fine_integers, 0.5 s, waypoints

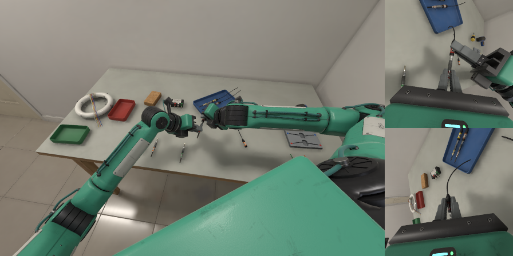R 539 -302 943, 73 10 -68, -52 -57 -64, 11. L 493 -243 944, -1 -75 -66, -52 -56 65, 7. Camera 124 -36 1464, 57 -28 -77, -44 -90 0
53930,-30204,94313,-22644,11250,-9180,1101,49326,-24308,94368,22170,-6219,2759,731

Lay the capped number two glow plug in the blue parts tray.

53918,-30226,94309,-22647,11274,-9156,0,49354,-24092,94556,22179,-6216,2745,2431
